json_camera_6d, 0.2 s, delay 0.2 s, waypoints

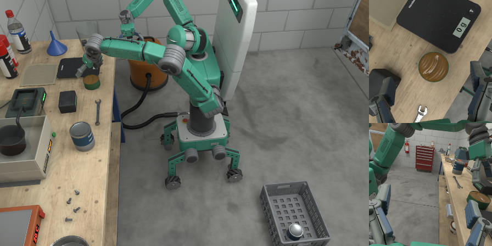R -287 -421 1698, 18 78 -60, -98 19 -5, 116. L -461 -258 1576, -37 35 86, 66 -56 51, 116. Base. Camera 1998, 0 -68 -74
{"right": {"position": [-0.287, -0.421, 1.698], "rotation": [-0.074, -0.594, -0.801, -0.980, 0.192, -0.052], "gripper": 0.116}, "left": {"position": [-0.461, -0.258, 1.576], "rotation": [-0.655, -0.755, 0.020, 0.656, -0.556, 0.511], "gripper": 0.116}, "base": [0.000, 0.000, 0.000]}

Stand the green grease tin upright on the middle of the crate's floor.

{"right": {"position": [-0.287, -0.420, 1.698], "rotation": [-0.074, -0.592, -0.802, -0.980, 0.192, -0.051], "gripper": 0.116}, "left": {"position": [-0.471, -0.218, 1.643], "rotation": [-0.665, -0.747, 0.010, 0.642, -0.565, 0.518], "gripper": 0.116}, "base": [0.000, 0.000, 0.000]}
